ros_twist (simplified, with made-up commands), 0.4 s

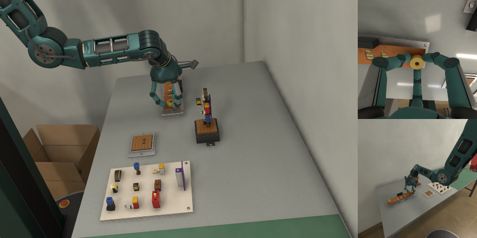R 482 64 43, 0 0 -100, -47 -88 0, 32, tips 0 -25 152, 20 11 153, -22 13 152. Base. Camera 506 -852 622, -1 81 -58, 99 -8 -12

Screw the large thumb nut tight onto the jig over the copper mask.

twist: {linear: {x: 0.001, y: -0.001, z: 0.000}, angular: {x: 0.00, y: -0.01, z: 2.12}}
gripper: {position: 0.036}
thumb: {thumb_x: 0.000, thumb_y: 0.000, thumb_z: 0.000}
index: {index_x: 0.003, index_y: 0.002, index_z: 0.000}
middle: {middle_x: 0.000, middle_y: 0.000, middle_z: 0.000}
cmd_vel: {linear: {x: 0.000, y: 0.000}, angular: {z: 0.000}}
